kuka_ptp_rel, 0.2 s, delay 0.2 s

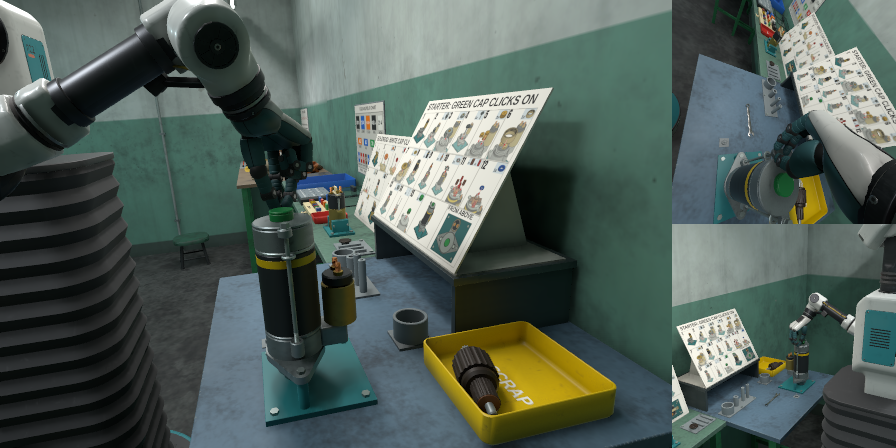R joints 27 47 92 74 -92 -48, 488 -409 252, 5 -4 -100, 56 83 -1, 1, tips 15 39 124, 24 55 125, 6 54 125, -10 40 61, -21 40 55. Torso joints 445. Base. Camera 461 -973 361, 18 95 -25, 98 -20 -7

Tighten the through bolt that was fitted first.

PTP_REL {A1 -4.22, A2 -2.62, A3 6.32, A4 -16.68, A5 1.40, A6 23.27}
GRIP(0.0)
SET_index({index_x 0.5, index_y -2.1, index_z 0.4})
SET_middle({middle_x 0.1, middle_y -1.6, middle_z 0.2})
SET_ring({ring_x 0.1, ring_y 1.1, ring_z -1.5})
SET_little({little_x -0.6, little_y -0.3, little_z -1.4})
